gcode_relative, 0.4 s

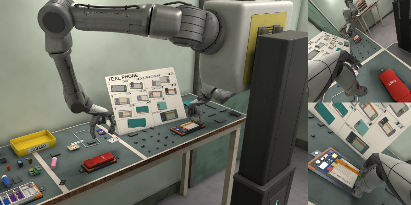R 400 -213 24, -16 0 -99, 99 -4 -16, 13, tips 16 30 122, 18 71 123, 7 47 80, -11 44 71. L 476 310 97, 0 0 -100, 3 100 0, 63, tips 12 -11 134, 25 -91 135, 6 -90 135, -11 -43 72. Base. Camera -518 901 697, 69 -62 -37, -66 -75 2

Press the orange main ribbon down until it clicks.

T1 G91 G1 X-1.8 Y0.0 Z-0.4 A0.0 B0.0 C0.0 S13.5
T2 G91 G1 X0.0 Y0.0 Z0.0 A0.0 B0.0 C0.0 S63.7
